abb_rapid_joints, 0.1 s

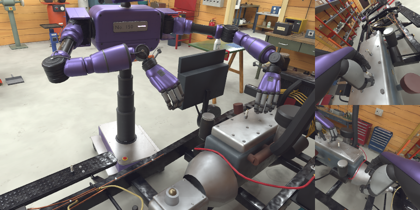R joints 77 29 -77 113 50 -70 74, 713 34 1019, -6 30 -95, 96 28 3, 66, tips 26 36 218, 37 128 220, 7 128 219, -22 129 212, -48 132 191. L joints 87 58 -95 59 127 -61 -66, 859 644 916, 0 0 -100, -57 82 0, 48, tips 26 -45 218, 37 -118 220, 7 -119 219, -22 -120 213, -48 -124 191. Torso joints 494. Camera 1799 -674 1677, -77 43 -47, 46 88 5
T_ROB_R: MoveAbsJ [77.0,29.1,-76.7,112.8,49.7,-69.8,73.6], vmax, fine, tool0;
T_ROB_R: g_MoveTo 65.7;
T_ROB_R: Set_thumb [26.3,36.0,217.9];
T_ROB_R: Set_index [36.6,127.9,219.7];
T_ROB_R: Set_middle [6.8,127.9,219.3];
T_ROB_R: Set_ring [-21.8,128.8,212.5];
T_ROB_R: Set_little [-47.7,132.1,191.2];
T_ROB_L: MoveAbsJ [86.7,58.0,-95.1,59.5,126.6,-60.6,-66.3], vmax, fine, tool0;
T_ROB_L: g_MoveTo 47.8;
T_ROB_L: Set_thumb [26.5,-45.0,217.9];
T_ROB_L: Set_index [36.6,-118.5,219.6];
T_ROB_L: Set_middle [6.7,-119.5,219.2];
T_ROB_L: Set_ring [-22.2,-120.2,212.8];
T_ROB_L: Set_little [-48.0,-123.5,191.1];
Set_torso [493.8];

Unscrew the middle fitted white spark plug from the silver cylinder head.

T_ROB_R: g_MoveTo 66.2;
T_ROB_R: Set_thumb [26.3,35.5,217.5];
T_ROB_R: Set_index [36.4,127.1,220.0];
T_ROB_R: Set_middle [6.6,127.8,219.6];
T_ROB_R: Set_little [-47.7,132.2,191.2];
T_ROB_L: MoveAbsJ [84.8,56.7,-93.9,56.9,127.6,-62.4,-70.7], vmax, fine, tool0;
T_ROB_L: g_MoveTo 37.1;
T_ROB_L: Set_thumb [26.5,-50.1,217.9];
T_ROB_L: Set_index [36.6,-112.5,219.6];
T_ROB_L: Set_middle [7.5,-115.2,219.2];
T_ROB_L: Set_ring [-22.2,-116.0,212.8];
T_ROB_L: Set_little [-48.0,-119.2,191.1];
